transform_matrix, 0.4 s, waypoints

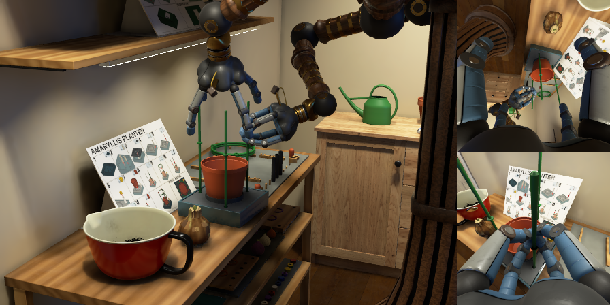R 514 242 247, 74 58 -35, 24 -70 -67, 0, tips 0 -9 175, 11 -6 176, 4 6 174, -10 1 175. L 404 561 399, 13 -37 -92, 46 85 -28, 195, tips 0 110 179, 110 0 179, 0 -110 179, -110 0 179. Base. Camera -415 1949 775, 48 -83 -29, -86 -50 0
right matrix: 0.632 0.243 0.736 0.514 -0.408 -0.703 0.582 0.242 0.659 -0.668 -0.345 0.247; gripper: 0.000; thumb: 0.000 -0.009 0.175; index: 0.011 -0.006 0.176; middle: 0.004 0.006 0.174; ring: -0.010 0.001 0.175
left matrix: -0.881 0.455 0.129 0.404 0.382 0.846 -0.372 0.561 -0.279 -0.279 -0.919 0.399; gripper: 0.195; thumb: 0.000 0.110 0.179; index: 0.110 0.000 0.179; middle: 0.000 -0.110 0.179; ring: -0.110 0.000 0.179
base: 0.000 0.000 0.000

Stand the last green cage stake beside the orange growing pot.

right matrix: 0.631 0.243 0.737 0.512 -0.406 -0.706 0.580 0.239 0.661 -0.665 -0.347 0.250; thumb: 0.000 -0.006 0.179; index: 0.006 0.000 0.179; middle: 0.000 0.005 0.179; ring: -0.007 0.000 0.179
left matrix: -0.880 0.456 0.131 0.403 0.383 0.846 -0.372 0.560 -0.280 -0.278 -0.919 0.399; thumb: 0.000 0.109 0.179; middle: 0.000 -0.109 0.179
